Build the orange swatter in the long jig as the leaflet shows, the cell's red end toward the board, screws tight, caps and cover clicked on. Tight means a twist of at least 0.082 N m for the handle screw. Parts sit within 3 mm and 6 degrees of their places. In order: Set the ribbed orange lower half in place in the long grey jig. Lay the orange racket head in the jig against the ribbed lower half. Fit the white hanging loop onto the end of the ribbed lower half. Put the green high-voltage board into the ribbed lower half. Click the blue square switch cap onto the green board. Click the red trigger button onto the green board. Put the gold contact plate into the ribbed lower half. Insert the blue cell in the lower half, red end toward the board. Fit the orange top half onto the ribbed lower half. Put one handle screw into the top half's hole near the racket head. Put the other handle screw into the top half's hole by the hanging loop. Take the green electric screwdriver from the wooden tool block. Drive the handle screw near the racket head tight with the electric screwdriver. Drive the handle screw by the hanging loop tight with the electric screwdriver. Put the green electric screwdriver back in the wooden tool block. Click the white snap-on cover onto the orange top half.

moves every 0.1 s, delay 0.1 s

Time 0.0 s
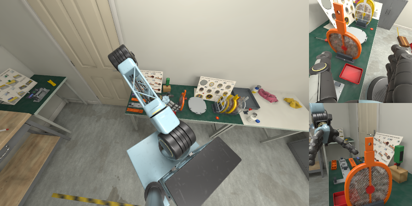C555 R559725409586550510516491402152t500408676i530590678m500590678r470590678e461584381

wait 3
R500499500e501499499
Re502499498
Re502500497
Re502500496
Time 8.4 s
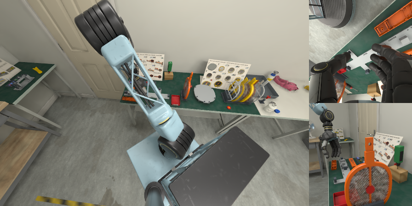C555 R479691413526596496442519579053t500461676i530538678m500537678r470537678e466535342

R476501503505518506500
R476500503504518506500
R475499503504518506500
R475499503504518506500e494502496
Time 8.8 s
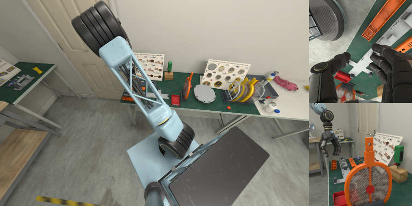C555 R469692414518598497464509593053t500461676i530538678m500537678r470537678e464536341

R475500503503518507500e494502496
R476499503503518507500e496501498
R477499504503518506500
R479499503502516505500
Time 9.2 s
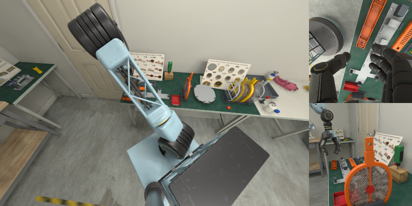C555 R458692416509600498489503599053t500461676i530538678m500537678r470537678e462537340

R481499502502514505500
R485499502501512505500
R488499502501509504500
R493506501501505502500
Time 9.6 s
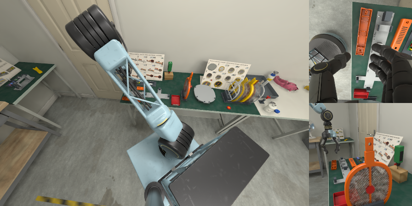C555 R450691417502600500510500599053t500461676i530538678m500537678r470537678e460537339

R497513500
R500511500
hold
hold
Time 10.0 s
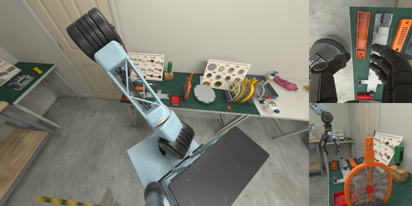C555 R448695417500600500515500599053t500461676i530538678m500537678r470537678e459539340

hold
hold
R499513501
R497527502500501500500
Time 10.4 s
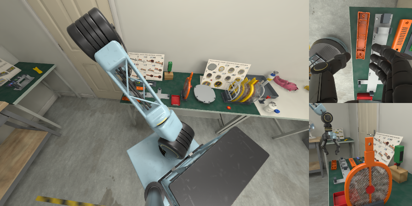C555 R448695417500600501515499599053t500461676i530538678m500537678r470537678e459539340

R496539503
R495539503500501500500
R496534502500501501500
R497527502
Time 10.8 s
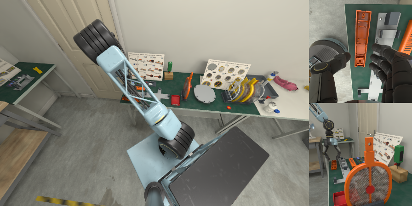C555 R446710418501600500516500599053t500461676i530538678m500538678r470537678e455548347

R499516501
hold
hold
hold
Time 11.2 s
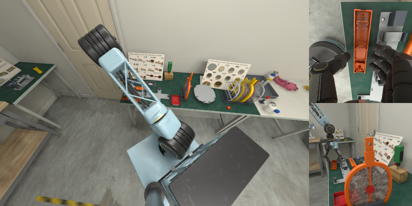C555 R446716419500600500516500599053t500461676i530538678m500538678r470537678e454553352

hold
R499509501500501500500
R498517502
R499521502e492517508
R500517501t500501500i500499500m500499500r500499500e493513505
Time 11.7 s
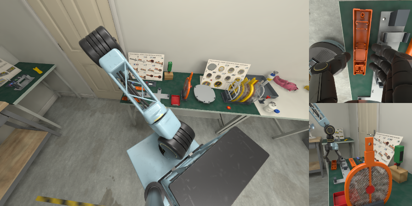C555 R445719419500600500517500598053t500461676i530538678m500538678r470537678e453555353

R501510499t500504500i500495500m500495500r500495500e497508504
R500504500e500502502
Rt500504500i500496500m500496500r500496500e500501501
Rt500504500i500496500m500496500r500496500
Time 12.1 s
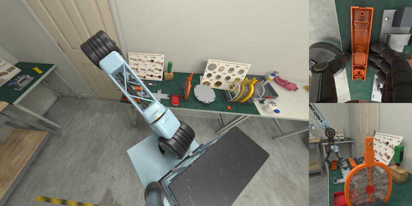C555 R445723420500600500517500598049t500462676i530534678m500534678r470535678e451558355

Rt500504500i500496500m500496500r500496500
Rt500505500i500496500m500496500r500496500
Ri500496500m500496500r500496500
Rt500505500i500496500m500496500r500496500
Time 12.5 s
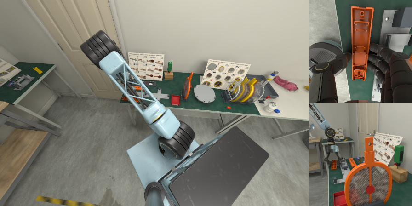C555 R445723420500600500517500599043t500464676i530530678m500530678r470530678e451558355

Rt500499500i500501500m500501500r500496500
Rt500505499i500499500m500499500r500499500
Rt500513497i500495499m500495499r500495499
Rt500521494i500490498m500490498r500492498
Rt500522493i500489497m500490497r500490497
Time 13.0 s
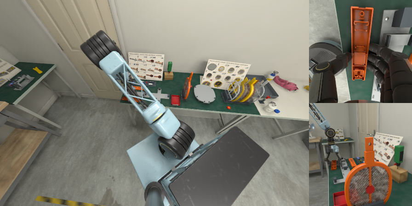C555 R445723420500600500517500599040t500466676i530529678m500529678r470529678e451558355

Ri500488497m500488497r500489497
R500502499
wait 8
R500488499500498499500
R500475500500494499500
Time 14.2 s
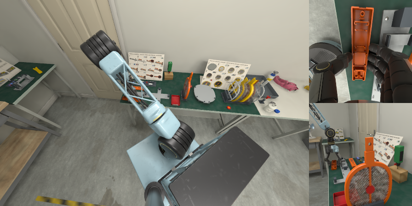C555 R445723419500600500517500599038t500467675i530528678m500528678r470529678e451558354

R500475501500483500500
R502487502499471500500
R501496504499464500500
R500496503499463500500
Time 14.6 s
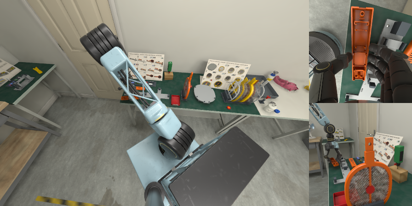C555 R445715420500600500487500599038t500467675i530528678m500528678r470529678e455552353

R500495503500463500500
R501495503500463500500
R501496503500463500500
R501496503499464500500
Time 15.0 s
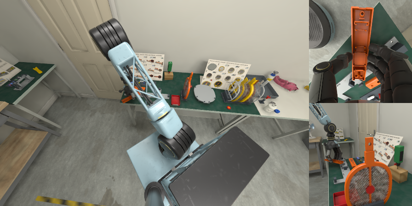C555 R445714421501600500438500579038t500467675i530528678m500528678r470529678e463549357

R501496503499464500500
R501496503500463500500
R501495503500463501500
R501495503500463500500e516497509
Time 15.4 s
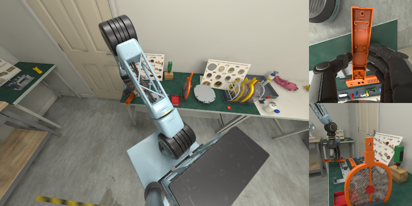C555 R446712422501600500407500536038t500467675i530528678m500528678r470529678e470548362

R501496503499464500500e515498508
R500496502499463500500
R501496503500463500500
R501495504500463501500
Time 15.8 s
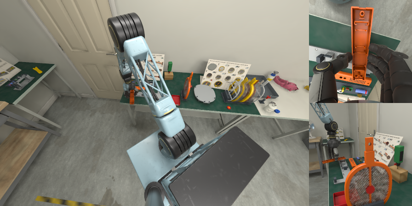C555 R446710423501600499401501484038t500467675i530528678m500528678r470529678e477546366

R500496503500464501500
R500496503500464500500
R501496502500463500500
R500496502500463500500
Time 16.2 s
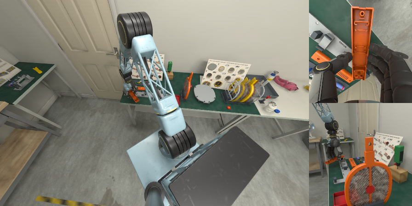C555 R446709425501600500423500436038t500467675i530528678m500528678r470529678e485546370

R501496503499463500500
R501496503499464500500
R501496503500466500500e515501508
R501496502500470501500e512500506
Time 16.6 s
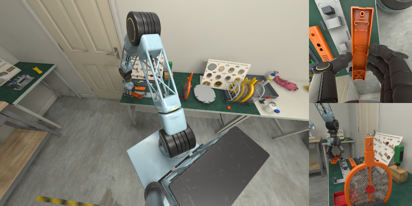C555 R447707426501600499466500406038t500467675i530528678m500528678r470529678e493546374

R500498501500482501500e508500504
hold
R500500500500499500500
hold
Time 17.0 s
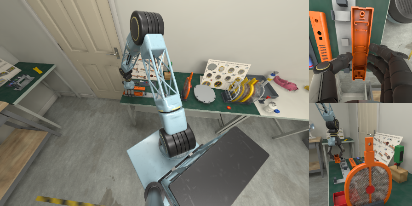C555 R447707426500600500488500401038t500467675i530528678m500528678r470529678e496546376

hold
hold
R502500509
R503500518
R505500524
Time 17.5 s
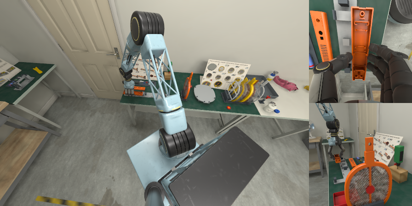C555 R447706429500600500488500401038t500467675i530528678m500528678r470529678e497547377

R505500524
R504502521
R503507517
R501514510
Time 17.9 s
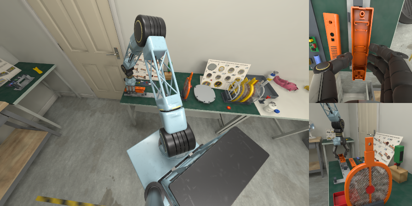C555 R449707438500600499488499401038t500467675i530528678m500528678r470529678e499551381

R500517504
R500514499
hold
hold
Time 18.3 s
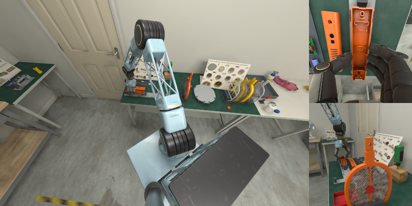C555 R449713439500600499488499401038t500467675i530528678m500528678r470529678e499556384

hold
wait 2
R500500501
R500500501
hold
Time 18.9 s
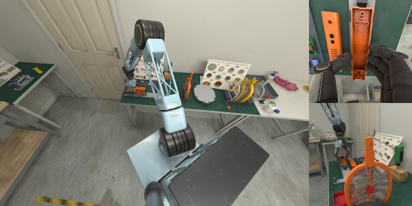C555 R449713439500600500488500401038t500467675i530528678m500528678r470529678e498556384

hold
R500501499500500499500
R500503499500499498500
R499504500
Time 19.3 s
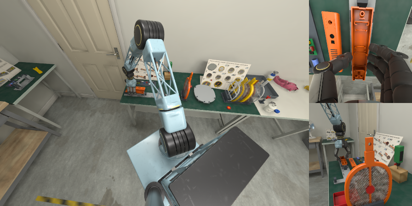C555 R449713439501600500488500401038t500467675i530528678m500528678r470529678e498556384

R499503500500500499500
R499502500
R498502500
R498502500t500519495i500487496r500489497
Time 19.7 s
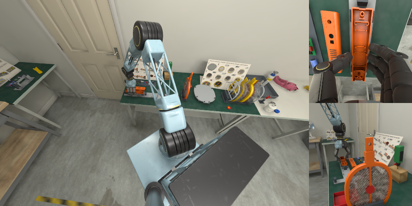C555 R449714439502600500489500401038t500467675i530528678m500528678r470528677e497557384

R498502500500500500500
R499503500500500501500
R501505500500500501500
R502506500500500501500
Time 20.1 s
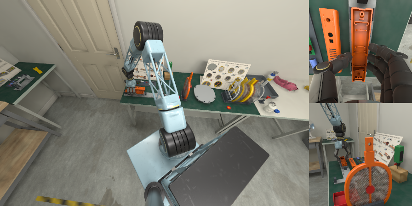C555 R448715440500600500489500401038t500466676i530528678m500528678r470528677e497557385

R502506500
R502506500
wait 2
R501502500
R501498500
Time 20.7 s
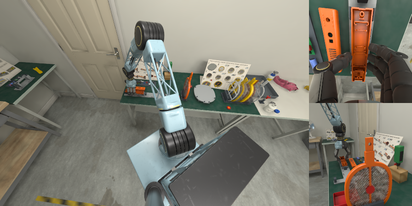C555 R448715440499600500489500401038t500466676i530528678m500528678r470527677e498557385

R500494500
R499491500
hold
hold
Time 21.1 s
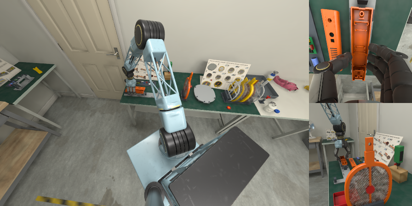C555 R448713440500600500489500401038t500466676i530528678m500528678r470528677e498556384

hold
R500499500
hold
hold
R503500500
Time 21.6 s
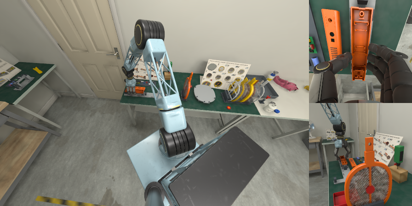C555 R448712440500600500489500401038t500466676i530528678m500528678r470528677e498556384

R505501499
hold
R502500500
hold
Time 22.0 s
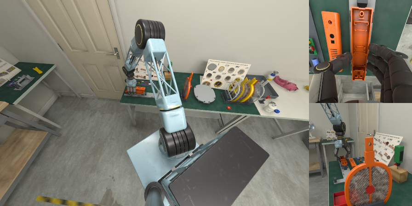C555 R449713439500600500489500401038t500466676i530528678m500528678r470528677e499556384

hold
hold
R499502499500500499500
R499504499500500498500
R499505500500500498500
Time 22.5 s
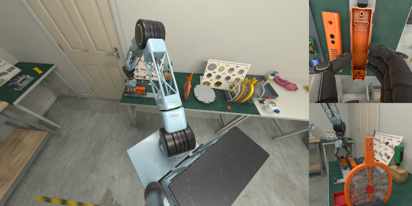C555 R449713439500600500489500401038t500466676i530528678m500528678r470528677e499556384

R499504500
R499502500500500499500
R498502500t500521494r500491498
R497502500
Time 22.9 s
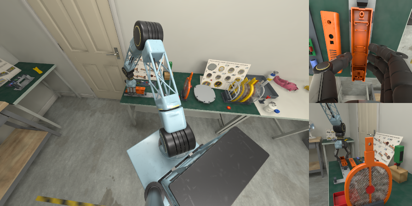C555 R449714439502600500489500401038t500466676i530528678m500528678r470528677e497557384

R498502500500500500500
R500503500500500501500
R501505500500500501500
R501506500500500501500
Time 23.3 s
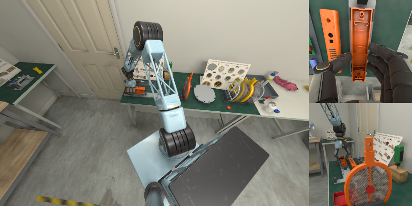C555 R448715439501600500489500401038t500466676i530528678m500528678r470528677e497557385

R501507500
R502507500500500500500
hold
hold
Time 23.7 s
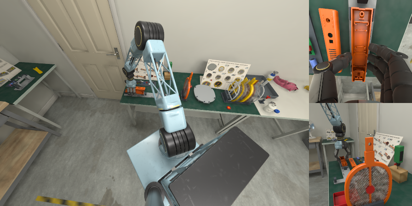C555 R448715440499600500489500401038t500466676i530528678m500528677r470528677e498557385

R501502500
R500498500
R500495500
R499491500
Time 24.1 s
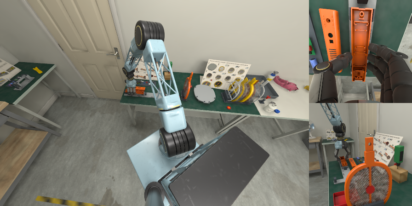C555 R448715439499600500489500401038t500466676i530528678m500528678r470528677e498557385

hold
R500497500
hold
hold
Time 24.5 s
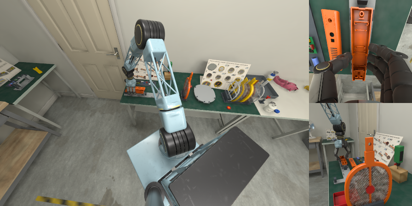C555 R448713439500600500489500401038t500466676i530528678m500528678r470528677e499556384

hold
hold
R501500500
R503501500
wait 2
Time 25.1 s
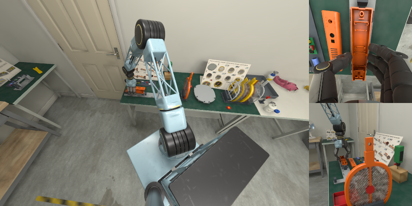C555 R449713439500600500489500401038t500466676i530528678m500528678r470528677e499556384

hold
R499501500500500499500
R499503501500500498500
R499504501500500498500
R500504500
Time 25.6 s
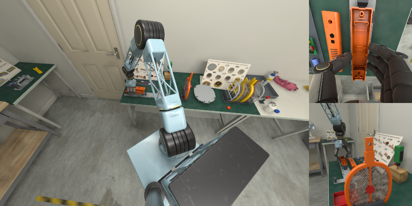C555 R449713440501600500489500401038t500466676i530528678m500528678r470528677e498556384

R499502500
R498501500
R497502500
hold
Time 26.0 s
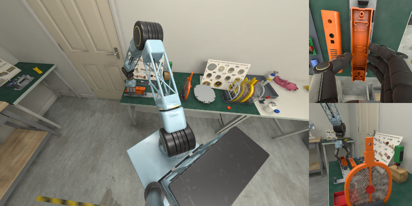C555 R448714440502600500489500401038t500466676i530528678m500528678r470528677e497557384

R500503500500500500500
R501504500500500501500
R501506500500500501500
R501506500500500501500
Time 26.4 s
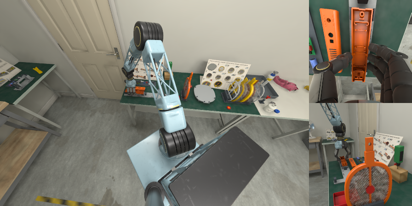C555 R448715440501600500488500401038t500466676i530528678m500528678r470528677e497557385

R501506500
hold
hold
R501502500
R500498500
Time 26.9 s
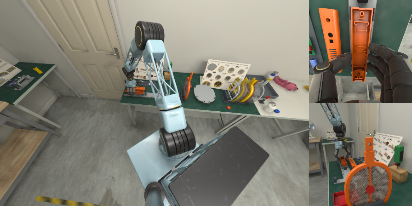C555 R448715440499600500488500401038t500466676i530528678m500528678r470528677e498557385

R500494500
R499491500
R499493500
hold
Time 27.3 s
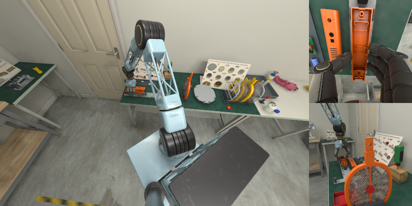C555 R448713440499600500488500401038t500466676i530528678m500528678r470528677e499556384

hold
R503500499
R504500498
hold
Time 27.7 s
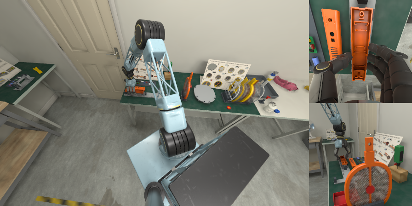C555 R448713440500600500488500401038t500466676i530528678m500528678r470528677e499556384

R501500500
hold
hold
hold
R500502499500500499500
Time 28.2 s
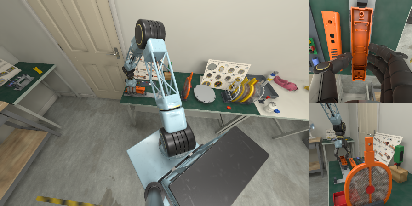C555 R449713439500600500488500401038t500466676i530528678m500528678r470528677e499555384

R500505499499500497500
R500505499
R499504500
R499502500
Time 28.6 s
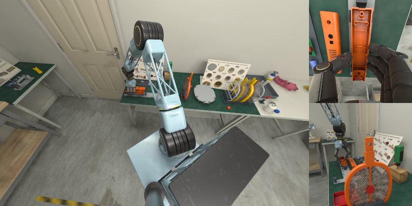C555 R449714439502600499488499401038t500466676i530528678m500528678r470528677e498557384

R498502500
R497502500
R498502500
R499503500500500501500
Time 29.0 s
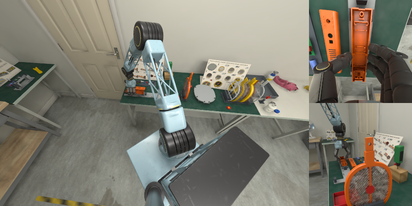C555 R448715439502600499488499401038t500466676i530528678m500528678r470528677e497557385

R500505500
R502505500500500501500
R502507500500500501500
hold
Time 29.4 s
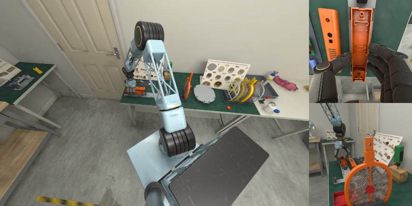C555 R448715440500600500489499401038t500466676i530528678m500528678r470528677e498558385

hold
R501503500
R501498500
R500495500
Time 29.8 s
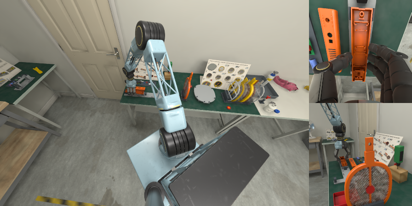C555 R448715439499600500489499401038t500466676i530528678m500528678r470528677e499557385

R500492500
R499493499
R500497500
hold
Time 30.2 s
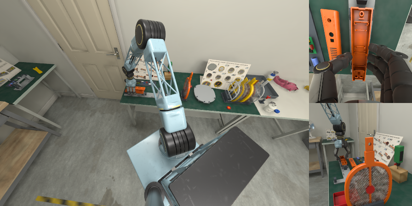C555 R448713439499600499489499401038t500466676i530528678m500528678r470528678e499556384

hold
hold
R502500500
R503501500
hold
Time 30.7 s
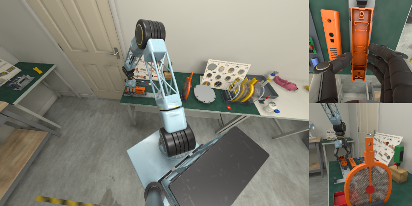C555 R449713439499600499489499401038t500466676i530528678m500528678r470528677e499556384

hold
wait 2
R500499501
hold
hold
